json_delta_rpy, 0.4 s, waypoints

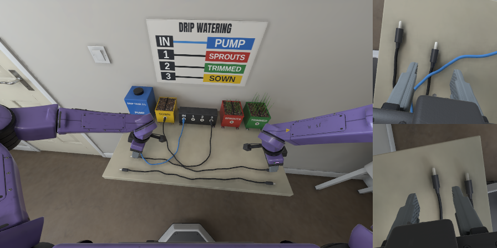R 397 -371 76, -3 -38 -93, -100 8 0, 50. L 461 229 76, 4 37 -93, 99 -11 0, 50. Base. Head 0 49. Camera 128 0 643, 66 0 -75, 0 -100 0

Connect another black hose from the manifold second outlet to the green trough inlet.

{"right": {"position": {"x": -0.9, "y": -6.8, "z": -17.2}, "grip": 0.27}, "left": {"position": {"x": 0.6, "y": 17.6, "z": -15.7}, "rotation": {"roll": 0.3, "pitch": 0.0, "yaw": 0.2}, "grip": 0.25}, "head": {"pan": 0.1, "tilt": 0.0}}
